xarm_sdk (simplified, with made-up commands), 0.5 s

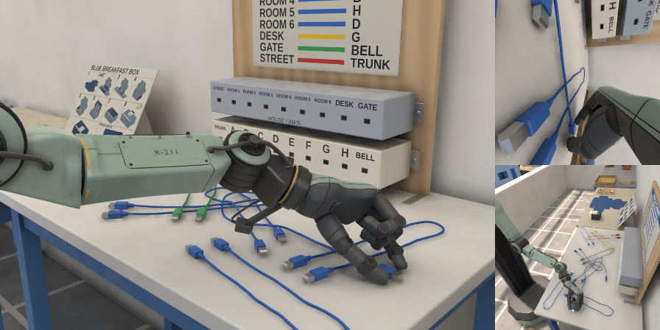R 754 -47 17, 29 -71 -64, 95 32 8, 15, tips 19 32 149, 20 80 150, 8 52 89, -13 48 79. Base. Camera 283 -580 366, 41 87 -27, 90 -43 -2
arm.set_servo_cartesian([753.9, -47.2, 17.3, 173.3, 49.6, 103.4])
arm.set_gripper_position(112)
arm.move_thumb(18.7, 31.9, 148.8)
arm.move_index(20.1, 80.2, 150.3)
arm.move_middle(8.4, 52.1, 89.4)
arm.move_ring(-13.2, 48.4, 79.4)
base.move(0.0, 0.0, 0.0)

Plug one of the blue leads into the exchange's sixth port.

arm.set_servo_cartesian([739.4, -47.0, 57.6, 173.3, 49.6, 103.4])
arm.set_gripper_position(111)
arm.move_thumb(20.0, 32.0, 148.8)
arm.move_index(20.1, 80.5, 150.1)
arm.move_middle(8.3, 52.2, 89.7)
arm.move_ring(-13.2, 48.3, 79.3)
